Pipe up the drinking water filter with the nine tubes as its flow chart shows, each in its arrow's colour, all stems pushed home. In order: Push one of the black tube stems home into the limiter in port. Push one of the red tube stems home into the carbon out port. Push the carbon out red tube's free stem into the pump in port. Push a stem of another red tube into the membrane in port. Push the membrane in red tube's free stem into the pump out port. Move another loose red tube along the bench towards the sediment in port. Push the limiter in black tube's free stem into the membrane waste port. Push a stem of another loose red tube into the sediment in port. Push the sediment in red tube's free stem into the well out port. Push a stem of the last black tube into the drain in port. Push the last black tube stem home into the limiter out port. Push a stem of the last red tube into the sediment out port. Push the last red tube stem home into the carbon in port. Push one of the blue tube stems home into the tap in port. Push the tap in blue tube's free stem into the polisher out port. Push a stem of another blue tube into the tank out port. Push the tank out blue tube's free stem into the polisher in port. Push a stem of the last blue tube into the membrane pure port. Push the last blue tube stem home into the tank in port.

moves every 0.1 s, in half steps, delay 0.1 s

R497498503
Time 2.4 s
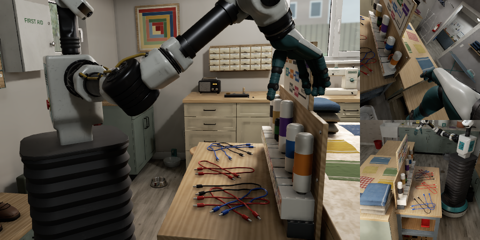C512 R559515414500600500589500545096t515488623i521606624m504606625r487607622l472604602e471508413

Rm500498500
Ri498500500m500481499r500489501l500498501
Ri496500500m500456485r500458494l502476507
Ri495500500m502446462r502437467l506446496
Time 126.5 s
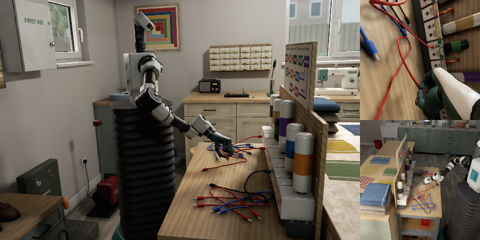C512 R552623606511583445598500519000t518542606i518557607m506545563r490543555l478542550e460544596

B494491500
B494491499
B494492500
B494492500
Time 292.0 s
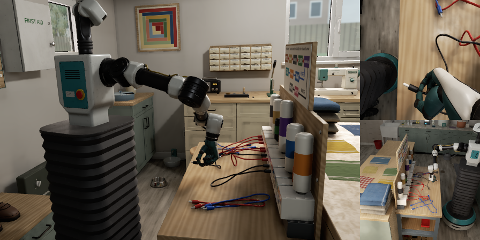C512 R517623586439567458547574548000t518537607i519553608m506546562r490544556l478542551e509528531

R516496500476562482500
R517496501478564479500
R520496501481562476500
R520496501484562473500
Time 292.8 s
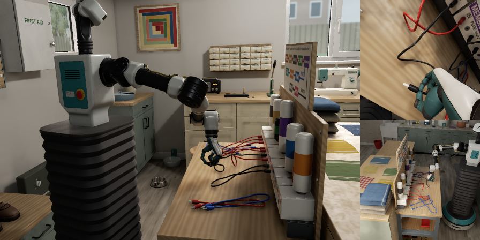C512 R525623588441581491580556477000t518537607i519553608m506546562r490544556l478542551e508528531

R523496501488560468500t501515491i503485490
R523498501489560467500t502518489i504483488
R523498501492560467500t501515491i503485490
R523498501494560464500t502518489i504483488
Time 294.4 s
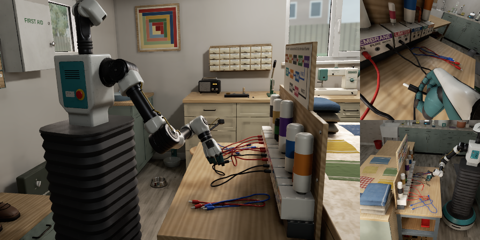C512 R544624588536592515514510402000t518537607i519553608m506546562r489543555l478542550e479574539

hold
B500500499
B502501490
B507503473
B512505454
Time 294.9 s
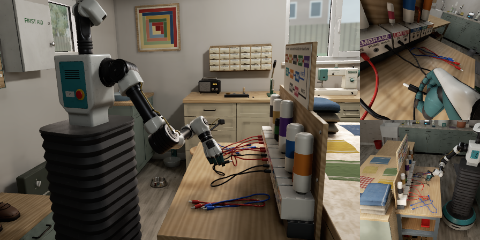C512 R545624585536592514513510401000t518537607i519553608m506546562r489543555l478542550e479574539

B515507442
R498498506 B516507437
B516507441
B513506450
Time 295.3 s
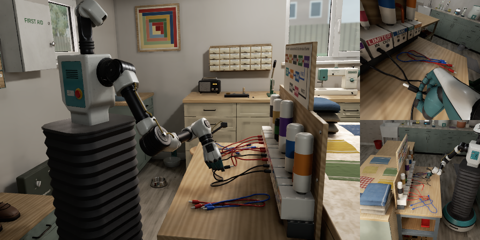C512 R542624568538592508497510401000t518537607i519553608m506546562r489543555l478542550e471575533

B508504467
B503501485
R498496499501500498500
hold
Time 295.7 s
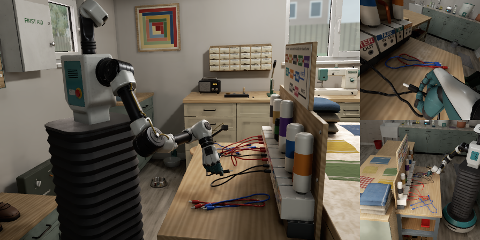C512 R541624560539592505488510401000t518537607i519553608m506546562r489543555l478542550e465574530

hold
hold
hold
hold
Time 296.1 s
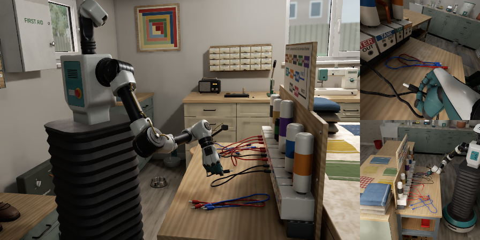C512 R540624559539592505489510401000t518537607i519553608m506546562r489543555l478542550e465574529

hold
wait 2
R518482494
R541466485
R572452474499498502500
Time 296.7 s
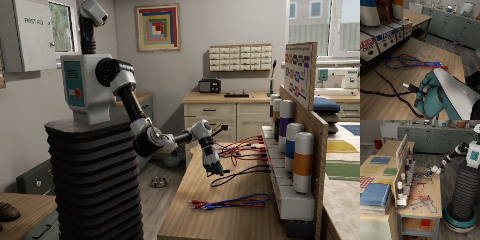C512 R541623559539592505489510401000t518537607i519553608m506546562r489543555l478542550e466574529

R591454464
R599472455
R593498453
R576516457t502517490i504484489
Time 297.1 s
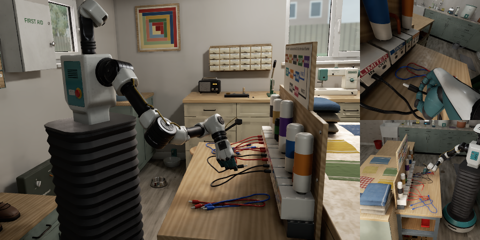C512 R557616553538592505489510401000t518537607i519553608m506546562r489543555l478542550e478564526

R561522463500502497500t502519488i504482487
R540520471t503522485i505480484
R527514481t503524483i505478482
R513508490t504526480i506476479
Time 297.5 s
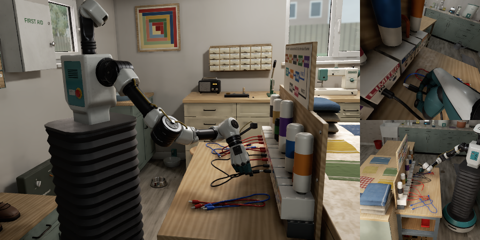C512 R570620545539592505488510401000t518537606i519553608m506546562r489543555l478542550e482564532

Rt503523484i505478483
Rt502519488i504482487m500500498r500501499l500501499
R496496502t502515491i503485490
Rt502514492i503486491m500500499l501500500
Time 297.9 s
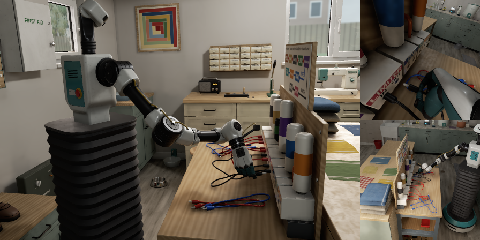C512 R572621544539592505489510401000t518537606i519553608m506546562r489544555l477542550e482565533

R499496502500504503500m500500501
R504496501501508508500r500499501
R507496504502512513500
R512496505503512515500m500500501
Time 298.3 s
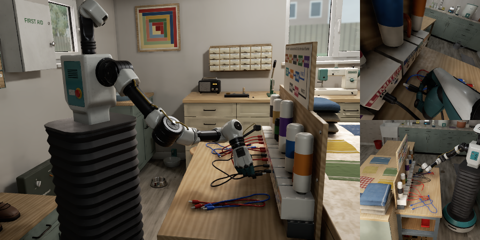C512 R572621544538593504486510402000t518537607i519553608m506546561r490544555l478542550e483565535

R515496505503512515500
R516496503502510513500
R516496500502508510500
R513496498
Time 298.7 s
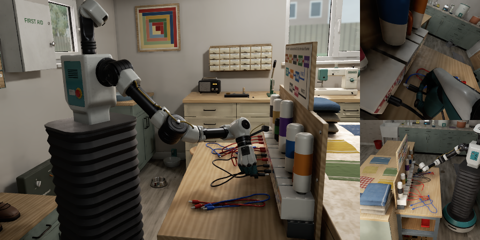C512 R575622544529596504478511403000t518537607i519553608m506546562r490543556l478542550e488566544

R510496498
R510496498
R510496498
R507496498500500497500
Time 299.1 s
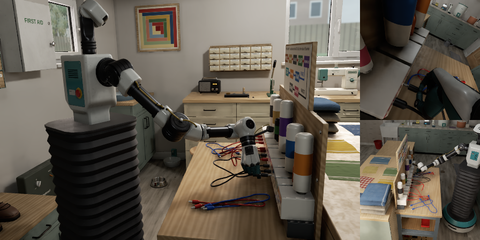C512 R577622544526596504476511404000t518537607i519553608m506546562r490543556l478542550e491565549

R507494498498500493500
R511494499496500489500t502517490i504484489
R514494499498500487500t502519488i504482487
R517492499496502489500t503522485i505480484
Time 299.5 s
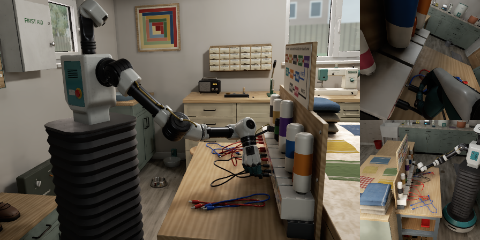C512 R579622543530596503476510403000t518537606i519553608m506546562r490543556l478542550e491565550

R518490500498502490500t504524483i506478482
R521488500t504526480i506476479
R521488500t504527479i506475478
R521490500
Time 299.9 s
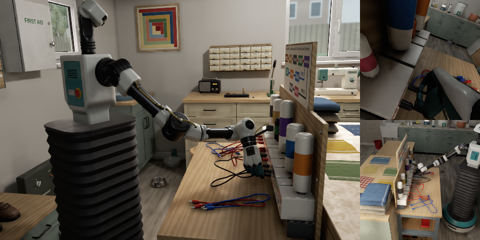C512 R581621543534594501476510404000t518538606i519553608m506546562r490543556l478542550e492566552

R518488500
hold
R513490498
R503494497
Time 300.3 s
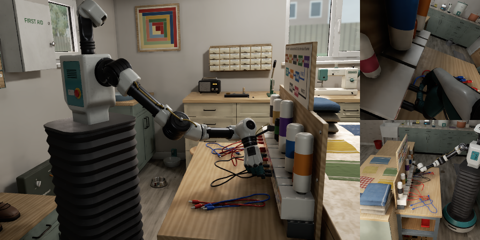C512 R582622543534594501475510404000t518538606i519554608m506546562r490543556l478542550e492565553

R497494497
R497494497
hold
R498494499
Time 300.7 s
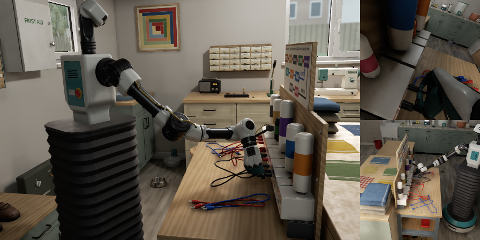C512 R581622543535594502476511404000t518538606i519554608m506546562r490543556l478542550e491566551

hold
Rl500500501
Rt503519486i504482486m500499503r500499502
R497496500t501504497i501499496m500499506r500499504l501498505
Rt500491501i499511500m500497508r500498508l502496506
Rt500488502i498514500m500499508r500499505l501498506
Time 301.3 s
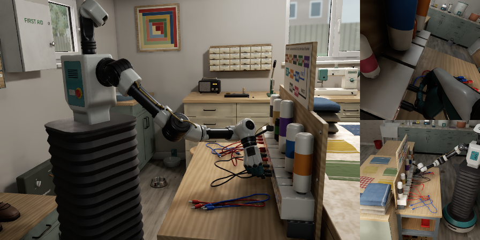C512 R581622543535594501476511404000t518538606i519554608m506544565r490542558l478542552e491566551

R496494499t499487503i497513501m500500506l500499504
Rt499490500i499505500r500500502l500500503
Ri500499500
Rt499493500i500498500r500500502
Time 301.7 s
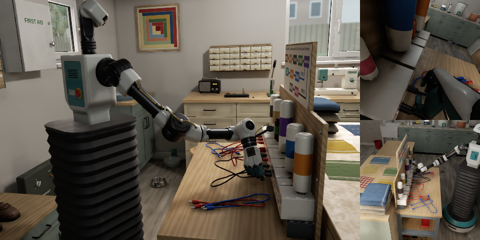C512 R581622542535594501476510404012t518529607i517568608m506543574r490541563l478539559e491566550

hold
R496494507r500499501
R496484507
R496474507
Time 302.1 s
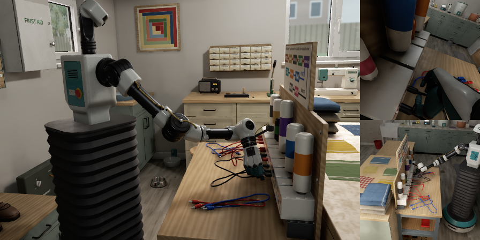C512 R581621542535594501476510404013t517527606i517567608m506544574r490540566l479539560e491566550

R495464506
R492460503499498502500t500502500
R489464507500490503500t501505500
R486472514500480503500
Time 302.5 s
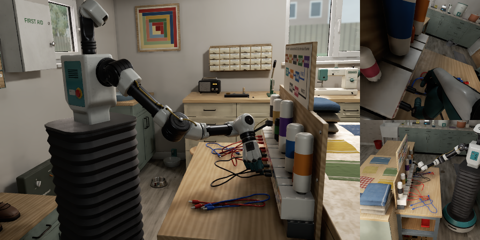C512 R580615544535594501477510403016t517524607i517567608m506544574r490540566l479539560e491564546

R484482525500464506500
R480486536499452507500
R479486543498440509500
R480488546498436509500
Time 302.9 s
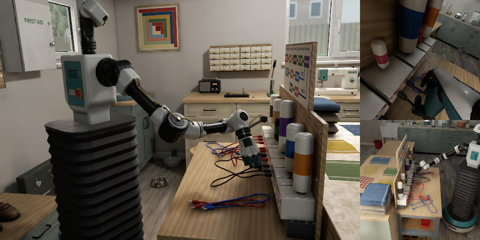C512 R577613549530595509500510400013t518527607i517567608m506544574r490540566l479539560e488563538

R481490547497434510500
R483492548497434510500
R484494550495432509500
R484494550494432508500
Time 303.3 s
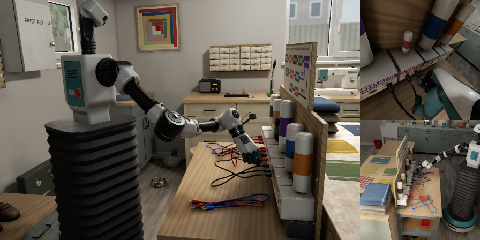C512 R574611558518597517541508409013t518527607i517567608m506544574r490540566l479539560e485559529

R483494548494434508500
R483494548493436505500
R485494548493434505500
R485496548492434503500
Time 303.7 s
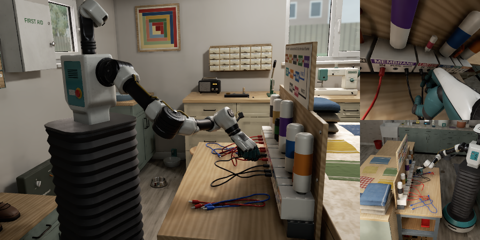C512 R570611567506598518576507435013t518527607i517567608m506544574r490540566l479539560e485554523

R487496549492434503500
R484498550490434502500
R486496551490434502500
R485496548490434499500
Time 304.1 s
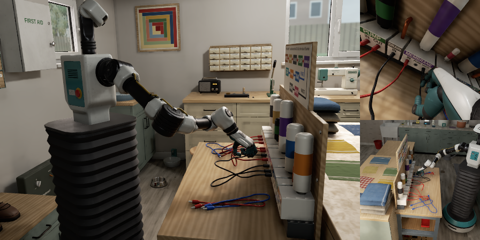C512 R567611575497599513596506473013t518527607i517567608m506544574r490540566l479539560e485551520

R487496549490434499500
R485496548491434498500
R486496551491434498500
R484498550493434496500
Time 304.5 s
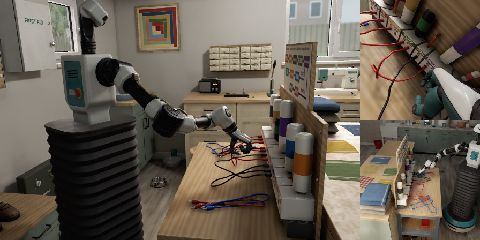C512 R565611584494600504599505516013t518527607i517567608m506544574r490540566l479539560e485552521

R484498552493434496500
R486498551492434494500
R486498551492434494500
R484498550494434492500
